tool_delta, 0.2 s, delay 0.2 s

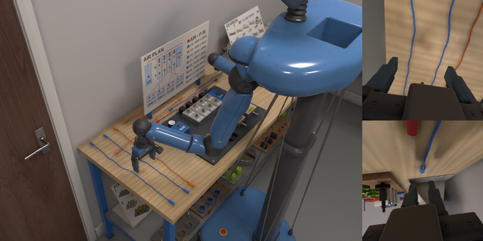R 292 1211 1910, 36 64 67, -88 0 47, 24. L -148 1195 1055, 0 100 0, 65 0 76, 94. Base. Camera 1279, 1 66 75, 100 -2 0

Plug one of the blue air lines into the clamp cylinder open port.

R497502528500500500500 L500500500 B500500500
